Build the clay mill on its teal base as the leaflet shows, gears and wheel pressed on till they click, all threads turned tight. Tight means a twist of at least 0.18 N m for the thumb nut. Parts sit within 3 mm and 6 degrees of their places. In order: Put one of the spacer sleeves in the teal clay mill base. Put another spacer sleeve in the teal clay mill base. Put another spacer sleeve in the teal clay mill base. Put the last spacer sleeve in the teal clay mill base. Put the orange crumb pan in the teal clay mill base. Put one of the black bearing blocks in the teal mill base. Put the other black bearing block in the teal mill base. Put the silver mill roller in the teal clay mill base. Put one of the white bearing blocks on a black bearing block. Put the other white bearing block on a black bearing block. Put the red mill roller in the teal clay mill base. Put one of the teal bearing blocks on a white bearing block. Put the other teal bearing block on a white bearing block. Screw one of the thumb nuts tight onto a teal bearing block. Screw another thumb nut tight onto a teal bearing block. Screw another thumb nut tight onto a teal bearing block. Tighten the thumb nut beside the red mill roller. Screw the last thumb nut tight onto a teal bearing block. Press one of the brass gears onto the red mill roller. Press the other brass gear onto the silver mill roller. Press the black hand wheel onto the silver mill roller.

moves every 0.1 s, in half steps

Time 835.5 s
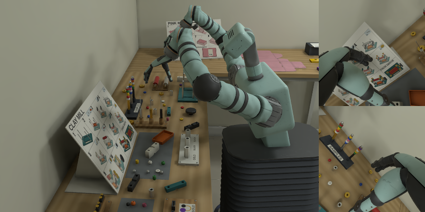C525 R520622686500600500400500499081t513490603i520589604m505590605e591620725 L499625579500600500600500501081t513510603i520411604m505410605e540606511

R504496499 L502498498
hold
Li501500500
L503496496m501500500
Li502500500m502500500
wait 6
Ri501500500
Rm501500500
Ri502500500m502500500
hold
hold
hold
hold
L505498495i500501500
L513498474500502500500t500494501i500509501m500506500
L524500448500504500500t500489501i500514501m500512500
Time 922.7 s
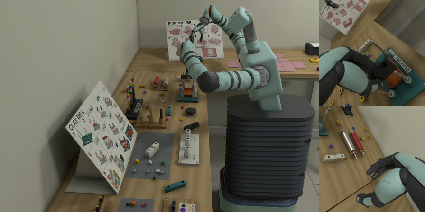C525 R559639788501600500406500467039t512513604i520565605m506565605e629640826 L537660682500600499490499400012t514473604i520448605m507448605e553633591

hold
hold
hold
hold
hold
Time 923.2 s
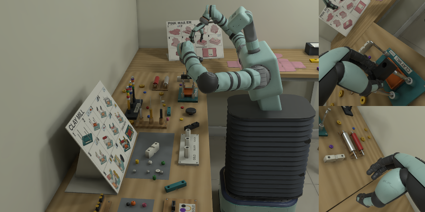C525 R559639788501600500406500467039t512513604i520565605m506565605e630641826 L537660682500600500490500401012t514473604i520448605m507448605e552634591

L500498498
L501498496
Lt502473487
hold
hold
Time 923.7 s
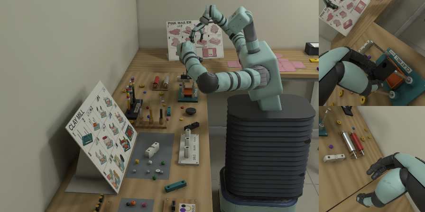C525 R559639788501600500406500467039t512513604i520565605m506565605e630641826 L537660682500600500490500401012t513473604i520448605m507448605e552634591

hold
L502500500500500502500
L502504502
L502508500
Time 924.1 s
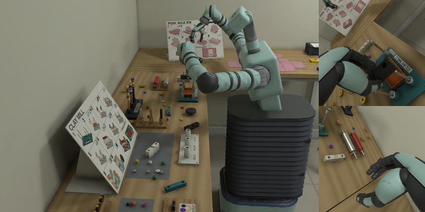C525 R559639788501600500406500467039t512513604i520565605m506565605e630641826 L537661683499600500490500401012t513473604i520448605m507448605e552634592

L502508498
L500508498
L500508498
L502508498
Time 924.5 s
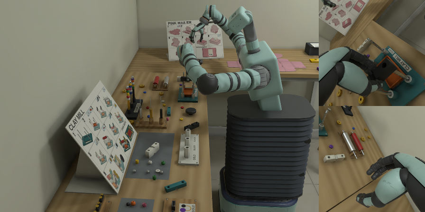C525 R559639788501600500406500467039t512513604i520565605m506565605e630641826 L537664683499600500490500401012t513473604i520448605m507448605e552636591

L502508498
L502508498
L503508496
L503508496
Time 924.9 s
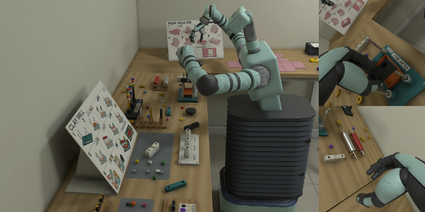C525 R559639788501600500406500467039t512513604i520565605m506565605e630641826 L537666682499600500490500401012t513473604i520448605m507448605e552637591

L502504498
hold
hold
L502518498
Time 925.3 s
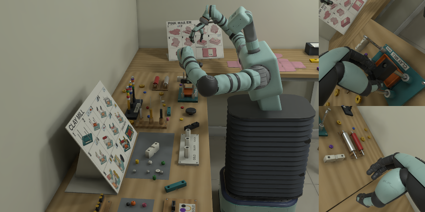C525 R559639788501600500406500467039t512513604i520565605m506565605e630641826 L537667683499600500490500401012t513473604i520448605m507448605e552638591

L502542498
L500556498
L500558498
L502544498
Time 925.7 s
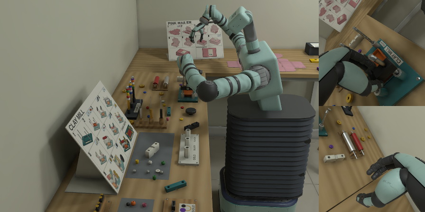C525 R559639788501600500406500467039t512513604i520565605m506565605e630641826 L537678682499600500490500401012t513473604i520448605m507448605e552644590

L502526498
L502510498
hold
hold
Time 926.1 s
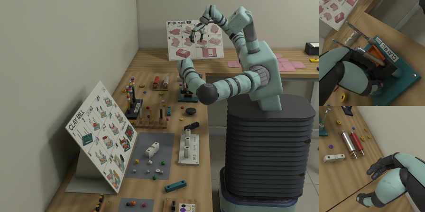C525 R559639788501600500406500467039t512513604i520565605m506565605e630641826 L537682682499600500490500401012t513473604i520448605m507448605e552646590

hold
Lt502479492i498511496m498511495
L502494498t501493498i499504499m499504499
Lt500501500i500499500m500499500
L502494498t500501500i500499500
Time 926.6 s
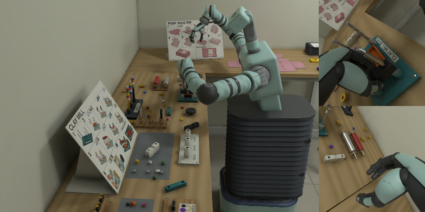C525 R559639788501600500406500467039t512513604i520565605m506565605e630641826 L537682682499600500490500401014t513474604i520447605m506447605e552646590

Lt500501500i500498500m501498500
L500492498t500501500i500498500m501498500
L500482498t500505500i500495500m500494500
L502468498t500511500i500490500m499490500
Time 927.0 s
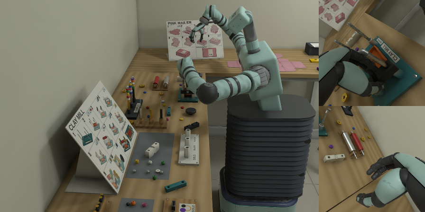C525 R559639788501600500406500467039t512513604i520565605m506565605e630641826 L537680682499600500490500401020t513477604i520444605m507444605e552645590

L503442494500492500500
L503418486500484500500t500506500m499495500
L503414462500478500500m499498500
L502424437500476500500
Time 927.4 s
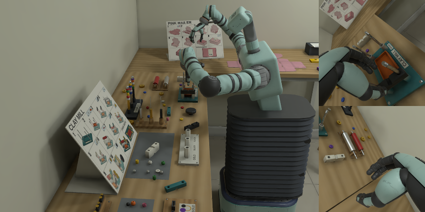C525 R559639788501600499406500467039t512513604i520565605m506565605e630641826 L537665679499600500500500400037t513486605i520436605m506436605e556636587

L500456414500478500500
L501486398500478500500
L500508392500476498500
L501522394498476498500
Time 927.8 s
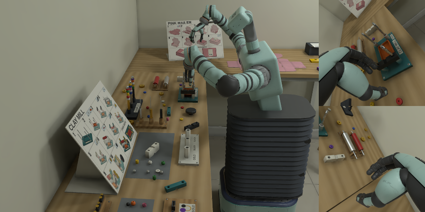C525 R559639788501600499406500467039t512513604i520565605m506565605e630641826 L537660658499600501518501402038t513486605i520436605m505435605e573631572

L501530396498478500500
L501532398498478500500
L500536400498478500500
L500538402500476500500
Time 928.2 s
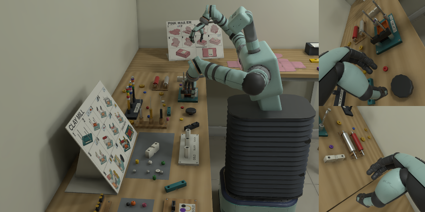C525 R559639788501600499406500467039t512513604i520565605m506565605e630641826 L536668636499600500535500406038t513486605i520436605m505435605e596624563

L502540403500476500500
L502540403498476500500e561476501
L502542403498478500500e544486502
L501542407498478500500
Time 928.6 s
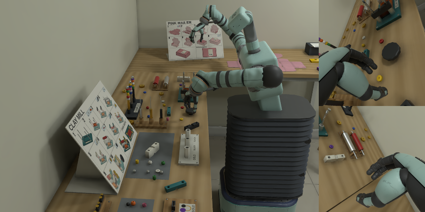C525 R559639788501600500406500467039t512513604i520565605m506565605e629641826 L536678615499600501551501414038t513486605i520436605m505435605e611617563

L502536423498482498500
L502528445498486500500
L502514470
hold
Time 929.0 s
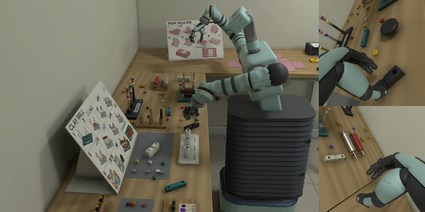C525 R559639787501600500406500467039t512513604i520565605m506565605e629640826 L536684602500600500560500420038t513486605i520436605m505435605e614616564

hold
hold
L502498500
hold
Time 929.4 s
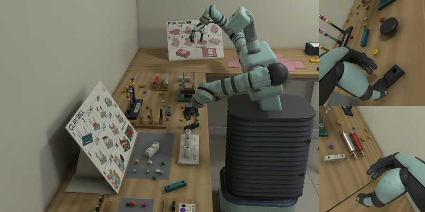C525 R559639787501600500406500467039t512513604i520565605m506565605e629640826 L536684602500600500560500420038t513486605i520436605m505435605e614615564

L507510505t500494500i500505500m500505500
L516530513
L515536515t500498500i500501500m500501500
L511530508t500492498i500504499m500504499
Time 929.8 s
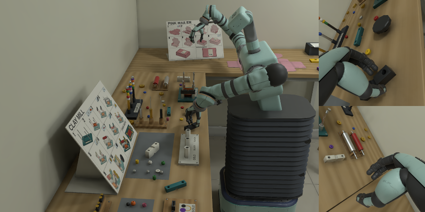C525 R559639788501600500406500467039t512513604i520565605m506565605e629640826 L538691604500600499560500420030t513482605i520439605m505439605e614616564

L504520501t500499500i500501500m500502500
Lt500491498i500506499m500505499
Lt500502500i500500501m500500501
Li500499500m500499500
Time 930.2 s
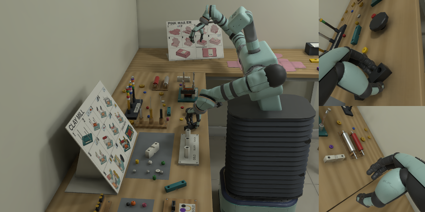C525 R559639787501600500406500467039t512513604i520565605m506565605e629640826 L538693604500600500560500420022t513477603i520442605m505442605e613617563

Lt500505501
Lm500499500
L502498500
hold
L504496501
hold
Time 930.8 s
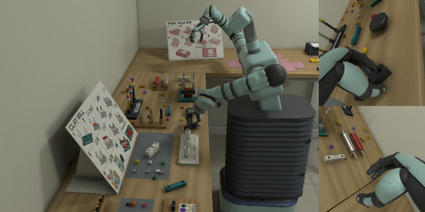C525 R559639787501600500406500467039t512513604i520565605m506565605e629640826 L539693604500600499560500420027t513481604i520441605m505441605e613616563

hold
L500498500
Lt500497500i500502500m500503500
Lt500495500i500504500m500505500
Li500504500m500505500
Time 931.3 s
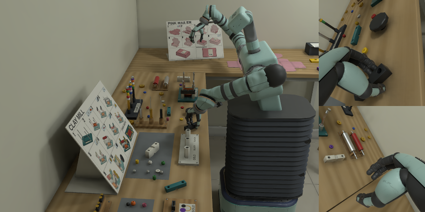C525 R559639787501600500406500467039t512513604i520565605m506565605e629640826 L538693604500600499560500420023t513479604i520443605m505443605e613617563

Lt500496500i500504500m500505500
Lt500496500i500504500m500505500
Li500504500m500505500
Lt500501500i500504500m500500499
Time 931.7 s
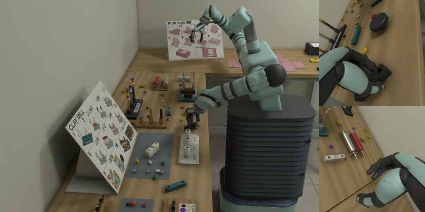C525 R559639787501600500406500467039t512513604i520565605m506565605e629640826 L538693604500600499560500420016t513476605i520447605m506448606e613616563

Lt500495499i500502500m500503499
Lt501483495i499506498m499508497
Lt503473489i498510496m499513495
Lt503471487i498513495m499514493
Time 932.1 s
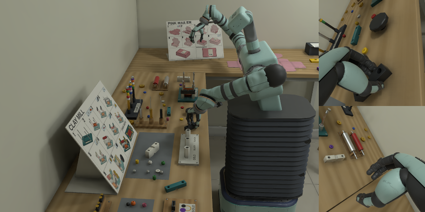C525 R559639787501600500406500467039t512513604i520565605m506565605e629640826 L538693604500600499560500420013t513474604i520448605m505449605e613617563

Lt503471487i498514494m499515492
Lt503472488
Lm499515493
Lt503472487
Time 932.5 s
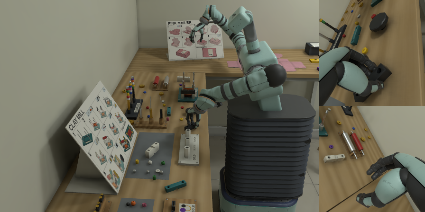C525 R559639787501600500406500467039t512513604i520565605m506565605e629640826 L538693604500600499560500420012t513474604i520449605m504450605e613617563

L502494500
L502484500
L503468505
L503450525502506500500
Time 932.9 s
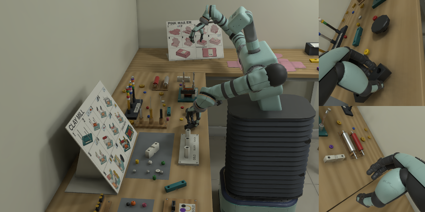C525 R559639787501600500406500467039t512513604i520565605m506565605e629640826 L539690605500600499560500420012t513474604i520449605m503450605e614616564

L503436549502514498500
L504440574500518500500
L505448593500518500500
L504454596500518500500
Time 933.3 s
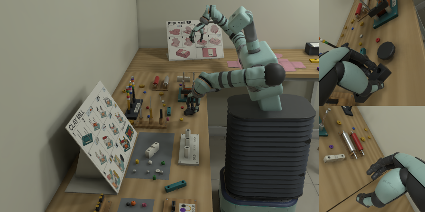C525 R559639788501600500406500467039t512513604i520565605m506565605e629640826 L539677620500600499550499413012t513474604i520449605m503450605e610616563

L506458599502520500500
L506462601502520500500
L505462603502518500500
L505462603502518500500
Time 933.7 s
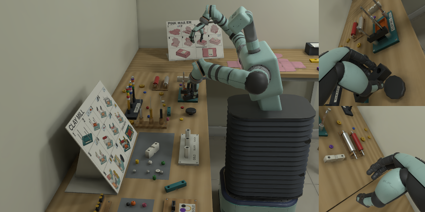C525 R559639787501600500406500467039t512513604i520565605m506565605e629640826 L540669642500600499537499407012t513474604i520449605m503450605e593625563

L507464603502518500500
L507466603502518500500t502472487e386528552
L507466601502518500500e396512566
L507466603502518500500
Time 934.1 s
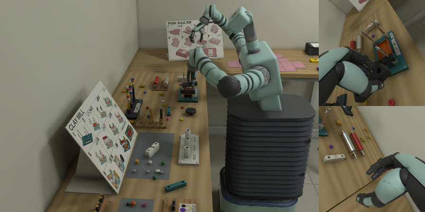C525 R559639788501600500406500467039t512513604i520565605m506565605e629640826 L541662665500600499524499403012t513474604i520449605m503450605e569632574

L507466603502518500500
L505468603502518500500
L505472603502518500500
L507474603502520500500
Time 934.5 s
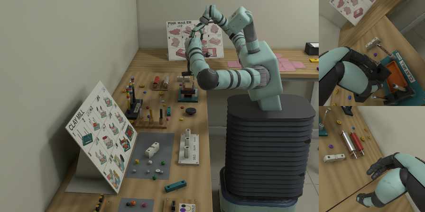C525 R559639788501600500406500467039t512513604i520565605m506565605e630640826 L542656688500600499510499400012t513474604i520449605m503450605e551630595

L507478603502520500500
L505492603502518500500
L505508594502516500500
L504528564502514500500
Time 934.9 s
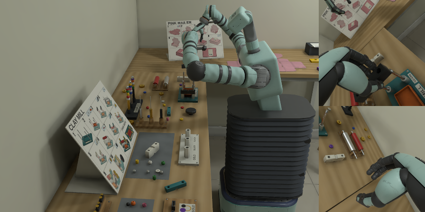C525 R559639788501600500406500467039t512513604i520565605m506565605e630640826 L543654711500600499495499400012t513474604i520449605m503450605e542629618

L503540529504512501500
L499528504
L500508498
Lt501472487i497514494
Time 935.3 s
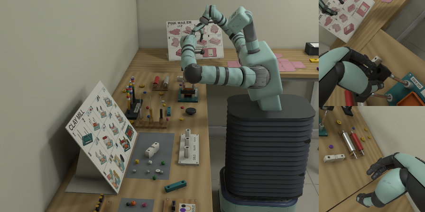C525 R559639787501600500406500467039t512513604i520565605m506565605e629640826 L543660715500600500490500400012t513474604i520449605m503450605e540634621

L502498498
hold
hold
L501496494
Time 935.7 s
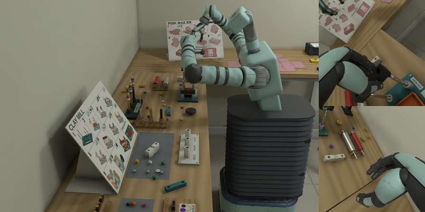C525 R559639788501600499406500467039t512513604i520565605m506565605e630640826 L543660715500600500490500400012t512473604i518449605m503449605e540634621

hold
hold
hold
L503498496500504500500
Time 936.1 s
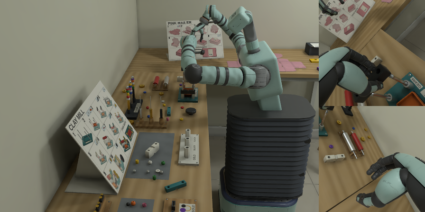C525 R559639788501600500406500467039t512513604i520565605m506565605e630640826 L543660715500600500490500401012t512473604i518449605m503449605e540634621

L507498497502510502500
L509500498502512502500
L505504497
L503506496
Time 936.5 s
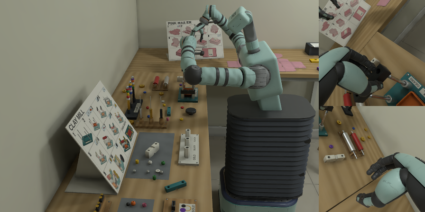C525 R559639788501600500406500467039t512513604i520565605m506565605e630640826 L544661715499600501484501401012t512473604i518449605m503449605e540636621

L503508496
L502508498
L502508498
L502508498
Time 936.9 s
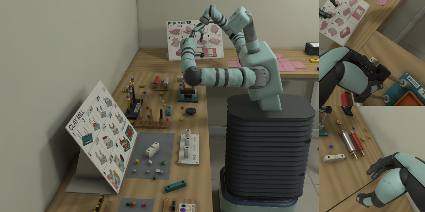C525 R559639788501600500406500467039t512513604i520565605m506565605e630640826 L544664715499600501484501401012t512473604i518449605m503449605e540637621

L500508498
L501508496
L503508496
L502508498
